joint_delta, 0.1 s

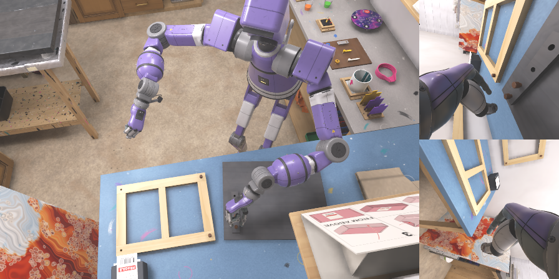R joints 68 77 -51 112 37 -45 -6, 559 -395 166, 46 -54 -71, 76 65 0, 13, tips 15 27 124, 15 66 126, 6 43 74, -10 41 65. L joints 75 43 -60 93 29 -47 -14, 647 193 82, 54 38 -75, -58 82 0, 13, tips 15 -27 124, 15 -66 126, 6 -43 74, -10 -40 66. Torso joints 445. Base. Camera 914 285 1230, -41 -29 -87, -52 86 -4

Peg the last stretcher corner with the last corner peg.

R500499500499500500499499t500499500i500500500m500499499r500500499 L484492497485478516504501t500501500i499500500m500500500r500500499 B500500500
